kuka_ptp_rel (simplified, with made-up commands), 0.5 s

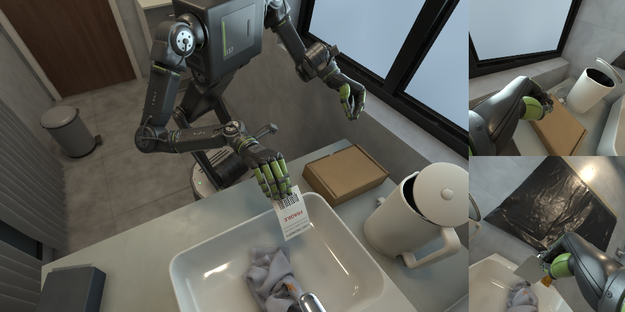R joints 13 42 -21 117 -41 -52 73, 567 -335 250, 83 -28 -47, 45 -14 88, 0, tips 15 39 124, 21 50 126, 4 50 125, -12 47 122, -27 49 109. L joints 38 14 -41 117 -4 -92 106, 547 40 234, 54 -54 -64, -71 -71 0, 0, tips 15 -43 124, 21 -54 126, 4 -51 125, -12 -56 121, -27 -54 109. Torso joints 447. Base. Camera 700 -627 742, -46 45 -77, 71 70 -2

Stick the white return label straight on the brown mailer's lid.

R: PTP_REL {A1 -0.14, A2 0.13, A3 0.17, A4 -0.10, A5 0.03, A6 0.19, A7 0.24}
L: PTP_REL {A1 0.11, A2 -0.20, A3 -0.17, A4 -0.14, A5 -0.17, A6 -0.11, A7 0.01}
L: GRIP(0.2)
SET_base({forward 0.1, left 0.5, turn_left 0.03})
